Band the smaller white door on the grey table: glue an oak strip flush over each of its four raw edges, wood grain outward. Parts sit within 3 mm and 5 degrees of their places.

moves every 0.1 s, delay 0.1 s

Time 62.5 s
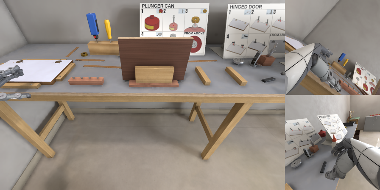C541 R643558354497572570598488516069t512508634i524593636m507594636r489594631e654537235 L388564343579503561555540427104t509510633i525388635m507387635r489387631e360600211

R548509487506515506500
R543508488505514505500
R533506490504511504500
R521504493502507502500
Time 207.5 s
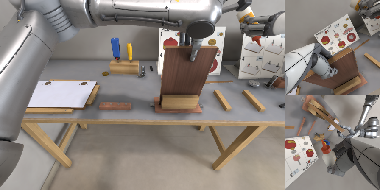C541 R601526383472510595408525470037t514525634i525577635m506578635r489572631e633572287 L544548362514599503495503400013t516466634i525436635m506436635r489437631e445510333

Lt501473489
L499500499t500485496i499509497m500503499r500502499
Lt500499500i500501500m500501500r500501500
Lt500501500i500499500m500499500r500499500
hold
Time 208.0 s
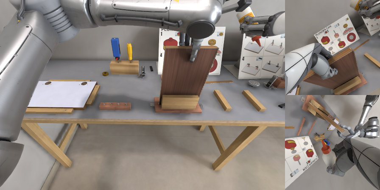C541 R601526383472510595408525470037t514525634i525577635m506578635r489572631e633572287 L544548362514599503495503400016t516468634i525436636m506436635r489437631e445510333

L498493499t500500499i500499500m500498500r500498500
L498478499i500499500r500498500e502488495
L490471499500500497500t499503500i500495500m500496500r500495500
L474477498499500491500t499507500i500490499m500492500r500490500
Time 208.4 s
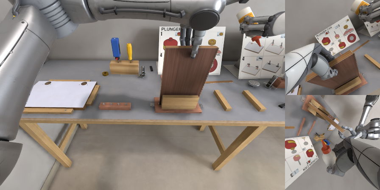C541 R601527383472510595408525470037t514525634i525577635m506578635r489572631e633573286 L543543362515599503495503400018t515469634i525434636m506434635r489434631e445508332

L461492499499499485500t499508500i500489499m500490500r500490500
L455507501498499482500t499505500i500493500r500492500
L458520501498499481500t500501500
L466528500498499481500
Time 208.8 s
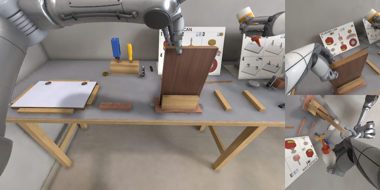C541 R601527383472510595408525470037t514525634i525577635m506578635r489572631e633573287 L528541362536593502497503400036t514476634i525423635m506424635r489424631e424513333

L475535498498500482500e453547497
L483542498498500482500e460552496
L492544498498500482500e471556497
L502543499499500483500
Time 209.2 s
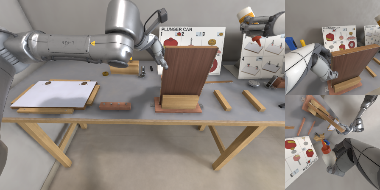C541 R601526383472510595408525470037t514525634i525577635m506578635r489572631e633572287 L520557362560580500498502400036t514475634i525423636m506424635r489423631e403532331

L510538499501500486500
Rt505529491 L517528498502501490500
L517518498502501494500
hold
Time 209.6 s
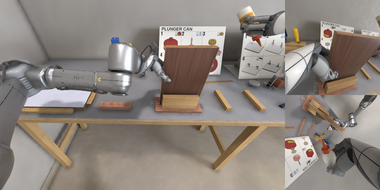C541 R601526383472510595408525470037t514524634i525577635m506578635r489572631e633572287 L526571362574568500497503400036t514475634i525423636m506424635r489423631e400555332

L501501499
hold
hold
L499499499t500497500i500504500m500503500r500504500
Lt501495501i500505500m500505500r500505500
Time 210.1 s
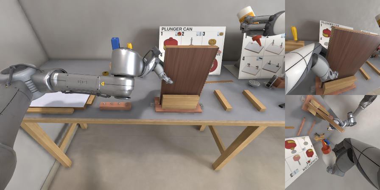C541 R601526383472510595408525470037t514524634i525577635m506578635r489572631e633572287 L527572362574567501498504400036t514475634i525423636m506424635r489423631e402558333

Li500506500r500505500
Lt501496500i500506500m500505500r500505500
Lt501495500i500506500m500505500r500505500
Lt501495500i500506500m500505500r500505500
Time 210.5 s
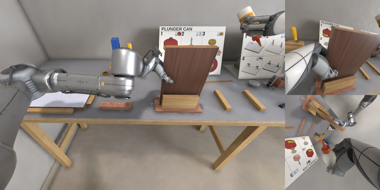C541 R601526383472510595408525470037t514524634i525577635m506578635r489572631e633572287 L527572362574567501498504400025t515470635i525429636m506429635r489428632e402558332

Li500506500m500505500r500506500
Li500506500m500505500r500506500
Lt500500499i500501500m500505500r500506500
Li500500499m500503500r500506500
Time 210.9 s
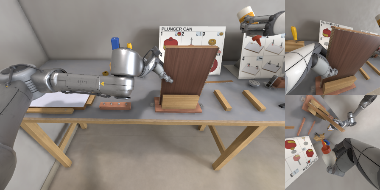C541 R601526383472510595408525470037t514524634i525577635m506578635r489572631e633572287 L527572362574567501498504400017t516468635i525435636m506435636r489435632e402558332

Lt502487497i499507498m500502499r500502499
Lt503475492i498513495m500503497r500503499
Rt504529491 Lt504467488i497517494m500506496r500505498
Rt504529491 Lt503469488i497517493m500507496r500505498
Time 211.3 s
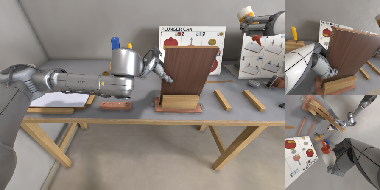C541 R601526383472510595408525470037t514524634i525577635m506578635r489572631e633572287 L527572362574567501498504400015t516468634i525437636m506436636r489437632e402558332

Rt504530491 L499493499500500502500t503470489r500506498
Rt504530491 L500480499500500507500t503471489i498518493
Rt504529491 L502466500500500512500t503471489e514448506
Rt504529491 L503456500501500516500t503470489
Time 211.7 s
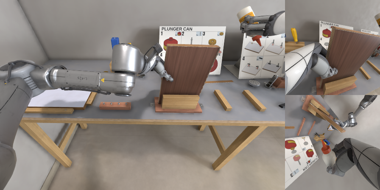C541 R601526383472510595408525470037t514524634i525577635m506578635r489572631e633572286 L527569362571570501497504400013t516466634i524436636m506436635r488438632e404553333

Rt504529491 L505454499501500518500t503470489
Rt504530491m500489497 L513467498500500519500t503470489m500506498
Rt504530491 L521482498500500519500t503470488
Rt504529491 L526492499501500518500t503470488
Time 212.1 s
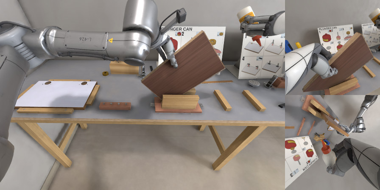C541 R601526383472510595408525470037t514524634i525577635m506578635r489572631e633572287 L529555362554584501496504400013t516466635i524436636m506437634r488438632e415528335

Rt504529490 L526496499501500518500t503470488
Rt504529490 L522500498501500518500t503470488
Rt504529491 L517502498501500516500t503470488e542483497
Rt504529491 L511502498501500512500t503470488r500506498e532488496
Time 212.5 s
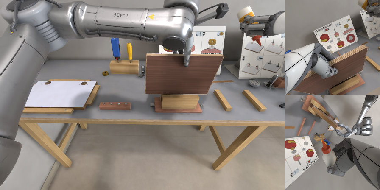C541 R601526383472510595408525470037t514525634i525577635m506578635r489572631e633572287 L540554362524597501495502400013t516466635i524437636m507437635r488438632e437516335

Rt504529491 L506500498501500508500t503470488e521493497
Rt504529491 Lt503470489
Rt504529491 Lt503470488
Rt504529491 L498498499500500500500t503470488
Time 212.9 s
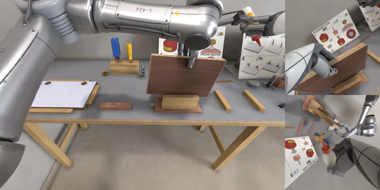C541 R601526383472510595408525470037t514525634i525577635m506578635r489572631e632572287 L544555362511599501495502400013t516466635i524437636m507437635r488438632e446512334

Rt504529491 Lt503470488
Rt504529491 L499503499500500499500t502470488
Rt504529491 L498513498501501496500t502470488r501506497
Rt504529491 L496523498501501494500t502470488
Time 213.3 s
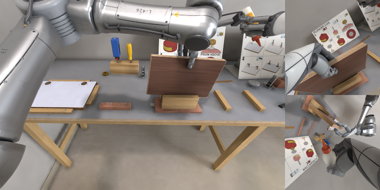C541 R601527383472510595408525470037t514525634i525577635m506578635r489572631e633572287 L544556362512599502495502400013t516466635i524437636m507437635r488438632e446513335

Rt504529491 L496527498500501496500t502470488
Rt504529491 L498524499500501498500t502470488
Rt504529491m500488496 L499517498t502470488m499505498r500505498
Rt504529491 L499509498t502470488
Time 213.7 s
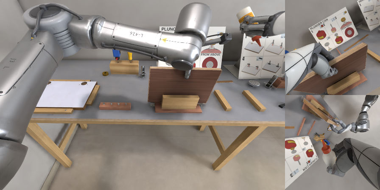C541 R601526383472510595408525470037t514525634i525577635m506578635r489572631e633572286 L543567362517598502493503400013t516466635i524437636m507437635r489438632e442522337

Rt504529491 L498502498t502470488
Rt504529491 L498499499t502470488
Rt504529491 Lt502470488
Rt504529491 Lt502470488
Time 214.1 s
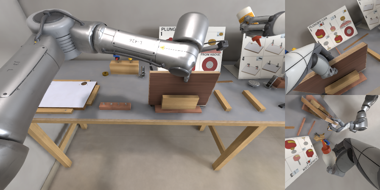C541 R601526383472510595408525470037t514524634i525577635m507578635r489572631e633572287 L543571362518598502493504400013t516466635i524437636m506437635r489438632e442524338

Rt504529491 L499501499t501483495i499510497m500503499r500503499
Rt504529491 Lt500498500i500501500m500501500r500501500
Rt504529491 Lt500501500i500499500m500499500r500499500
Rt504529491
R492499498t504529491 L498493499t500500499i500499500m500499500r500499500e501494498
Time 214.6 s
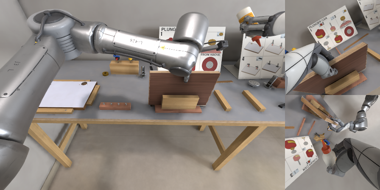C541 R601526383472510595408525470037t514524634i525577635m507578635r489572631e633572287 L543571362518598502493504400016t515468635i524435636m506436635r489437632e442524338

R477500497501501502500t504529491 L497478499t500500499i500499500m500498500r500498500e500486496
R463501495502501504500t504529491 L489468500502501500500t499504500i499496500m500495500r500495500e491484495
R453502493503501504500t504529491 L473468502506503499500t499506500i500491499m500492500r500491499e473487495
R447503493503502505500t504529491 L460473505509505499500t499508500i500487498m500490500r500488499e458492494
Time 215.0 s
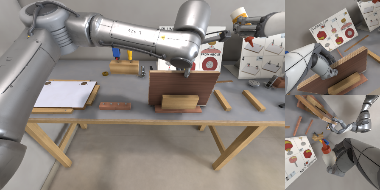C541 R592527382473508596407522472037t514524634i525577635m507578635r489572631e631576287 L541563362518598503493504400020t515469634i524433636m506433635r489435632e440519337

R444503493503502505500 L453478507510506499500t499508499i501488499m500489500r500487500e450497492
R445505493503501505500 L451481508510506499500t499508500i501491500m500490500r500489500e447500489
R447505493503501505500 L451482508510506499500t499505500
R447506493503502505500 L451483507510506500500
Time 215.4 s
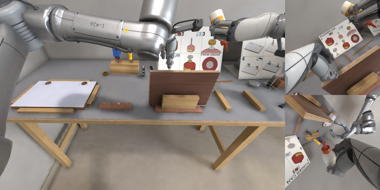C541 R572529380476503597405517476037t514524634i525577635m507578635r489572631e627584289 L526554365520597515486518403040t514477634i524420635m506422635r489422631e419516333

R446506493503502506500 L450485507511506500500
R445507493503501506500e478516513 L449488509511506499500
R446508494503501505500e474516515 L449491510512507499500
R446509494503501504500 L448495511513508499500
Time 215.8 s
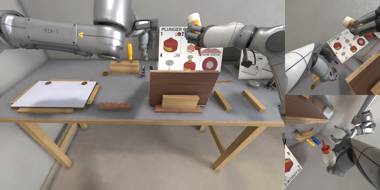C541 R546532378479496598402509480037t514524634i525577635m507578635r489572631e620590293 L502547370523592530476536410047t513481634i525418635m506417635r489417631e394520323

R446509493503501505500 L448499512514508498500e447520461
R447509492503502505500 L449502513515508498500e452520458
R448508493503502505500 L451504513515508498500
R454507494503501504500 L457505512513508498500
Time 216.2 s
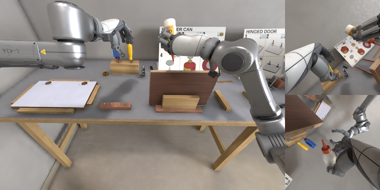C541 R523536375483490598401502483037t514524634i525577635m507578635r489572631e607597300 L479545377529584546466554423047t513481634i525417635m506417635r489417631e371527306

R464506495502501503500 L466505510510507499500
R478505496501501502500 L478503506507504499500
R491502497 L491501502
L500500500501500500500
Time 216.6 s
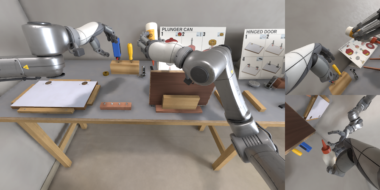C541 R507539374486486598401498485037t514524634i525577635m507578635r489572631e593604303 L465547381535575556460566437047t513481634i525417635m506417635r489417631e361533292

hold
hold
hold
hold
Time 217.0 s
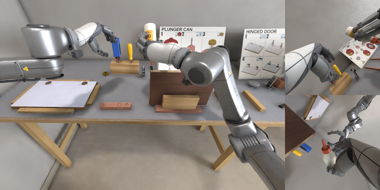C541 R507539373486486598401498485037t514524634i525577635m507578635r489572631e592604304 L464547382535574557460567437047t513481634i525417635m506417635r489417631e360534292

R502498498 L502498498
hold
R502499499
hold
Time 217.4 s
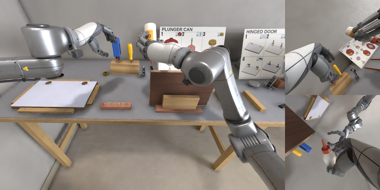C541 R507539373486486598401498485037t514524634i525577635m507578635r489572631e593604304 L464547382535574557460567437047t513481634i525417635m506417635r489417631e360534292

hold
R500505500
R500511502
R500514503
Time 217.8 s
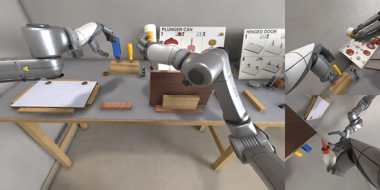C541 R507540374486486598401498485037t514524634i525577635m507578635r489572631e593605303 L464547382535574557460567437047t513481634i525417635m506417635r489417631e360534292

R502513503
R509507502
R516502500e517497493
R519499498
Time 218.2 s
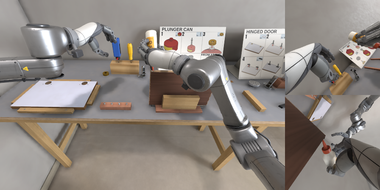C541 R509546375486486598401498485037t514525634i525577635m507578635r489572631e594608300 L464547382535574557460567437047t513481634i525417635m506417635r489417631e360534292

R519498498
R518498499
R519499499
R519500499
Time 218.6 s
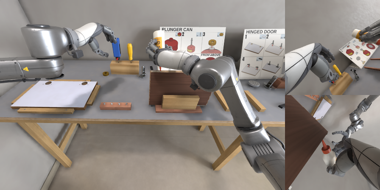C541 R517546375485486598401498485037t514524634i525577635m507578635r489572631e601607297 L464547382535574557460567437047t513481634i525417635m506417635r489417631e360534292

R519499499
R519498499e518495491
R519499498
R518499498
